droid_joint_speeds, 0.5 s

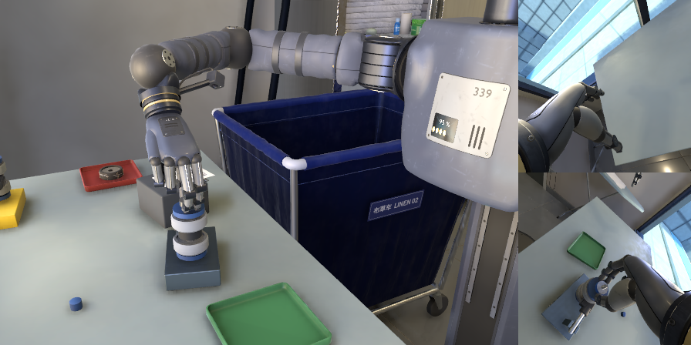R joints 95 54 -93 95 120 -65 -48, 525 -192 144, 0 0 -100, 13 99 0, 27, tips 15 25 125, 24 67 125, 6 68 125, -10 40 66, -22 39 59. L joints 41 64 -6 122 67 -103 31, 466 362 229, 0 0 -100, -100 0 0, 96, tips 15 12 123, 21 -106 124, 4 -106 125, -13 -107 122, -28 -104 102. Torso joints 633. Base. Camera 764 430 465, -48 -79 -39, -85 52 -1

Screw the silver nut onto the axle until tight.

[-0.09, -0.26, 0.12, -0.39, 0.19, -0.58, -0.83, 0.72, 0.000, 0.000, 0.000, 0.000, 0.000, 0.000, 0.000, 0.000, 0.000, 0.000, 0.000, 0.000, 0.000, 0.000, 0.000, 0.00, 0.00, 0.00, 0.00, 0.00, 0.00, 0.00, 0.00, 0.000, 0.000, 0.000, 0.000, 0.000, 0.000, 0.000, 0.000, 0.000, 0.000, 0.000, 0.000, 0.000, 0.000, 0.000, 0.000, 0.000, 0.000, 0.000]
